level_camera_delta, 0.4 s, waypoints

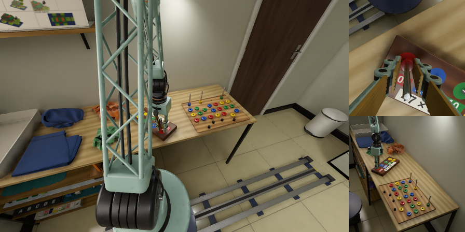R -84 659 568, 0 100 0, -95 0 32, 27. Base. Head -108 44. Camera 727, 0 69 72, 100 0 0

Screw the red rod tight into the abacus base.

R500502500500552500473 B500500500
